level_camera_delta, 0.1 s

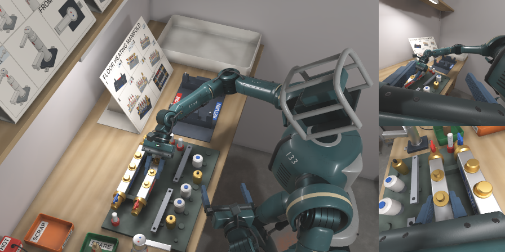R -77 1378 1019, -23 66 -72, -95 0 30, 34. L 147 1128 786, -19 7 98, 98 12 18, 110. Base. Camera 2241, 3 74 67, 100 -4 0

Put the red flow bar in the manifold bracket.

R500480502500500500466 L500500500 B500500500
